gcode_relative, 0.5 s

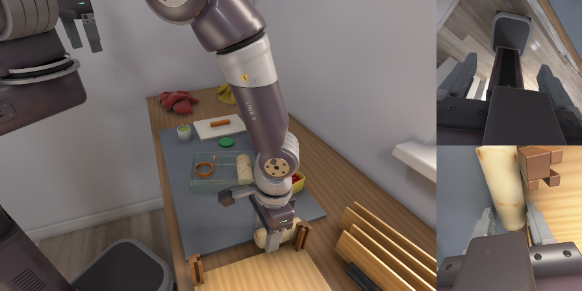R 204 -586 36, 0 0 -100, -62 -78 0, 50. L 281 54 347, 0 0 -100, 0 -100 0, 94. Base. Camera -95 -681 494, 66 47 -58, 56 -82 -3

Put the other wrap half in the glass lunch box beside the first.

T1 G91 G1 X20.8 Y-18.5 Z4.1 A-0.2 B-0.3 C1.6 S49.3
T2 G91 G1 X0.3 Y-0.2 Z-0.1
